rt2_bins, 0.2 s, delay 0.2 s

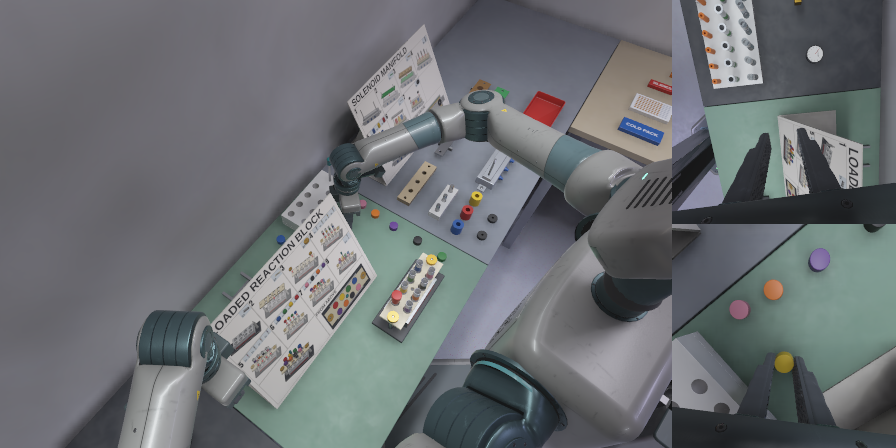R 615 -88 34, 0 0 -100, -81 59 0, 24. L 406 427 322, 0 -1 -100, 98 19 0, 36. Base. Camera 153 405 1095, 38 -37 -85, -71 -70 -1

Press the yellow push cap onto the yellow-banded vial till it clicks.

0 125 129 163 128 128 128 226 128 128 128 128 128 128 184 128 128 128
